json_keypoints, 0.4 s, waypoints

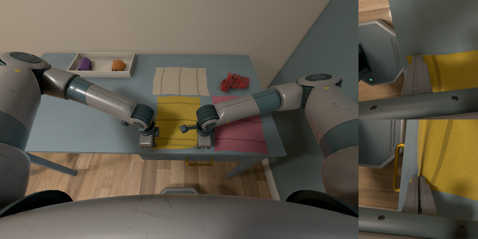R 395 -100 834, -1 0 -100, 100 0 -1, 2. L 398 130 834, 0 0 -100, 100 -1 0, 0. Base. Head 0 58. Camera 123 0 1516, 53 0 -85, 0 -100 0
{"right": {"points": [395.6, -99.6, 953.7, 383.7, -99.6, 833.8, 405.8, -99.7, 833.7]}, "left": {"points": [398.7, 129.9, 953.7, 408.2, 130.2, 833.6, 388.2, 130.4, 833.7]}, "base": [0.0, 0.0, 0.000], "head": [0.000, 1.011]}

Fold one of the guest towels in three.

{"right": {"points": [398.7, -100.4, 951.0, 387.5, -100.7, 831.0, 408.1, -100.8, 830.9]}, "left": {"points": [400.7, 130.8, 950.9, 411.6, 131.2, 830.9, 390.5, 131.4, 830.9]}, "base": [0.1, 0.1, 0.000], "head": [0.002, 1.011]}
